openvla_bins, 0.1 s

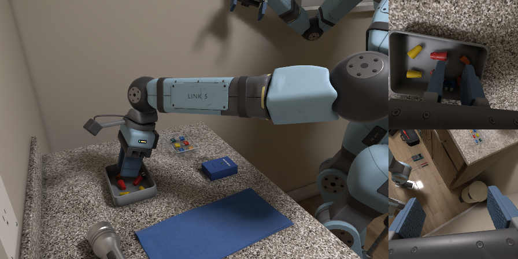R 186 -418 1064, -18 92 -34, -96 -24 -16, 94. L -150 85 690, -28 91 29, -40 -39 83, 26. Camera 407, -3 -90 -43

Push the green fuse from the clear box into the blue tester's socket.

128 128 128 128 128 128 255 128 128 128 128 128 128 68
